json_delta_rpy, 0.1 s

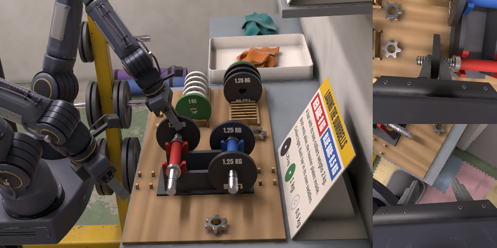R 328 -319 1072, 36 25 -90, 57 -82 0, 69. L 431 130 973, 44 0 -90, 1 -100 0, 13. Base. Camera 607 -1432 1853, -8 87 -49, 100 6 -7

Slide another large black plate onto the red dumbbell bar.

{"left": {"position": {"x": 0.3, "y": -10.7, "z": -0.8}, "grip": 0.06}}
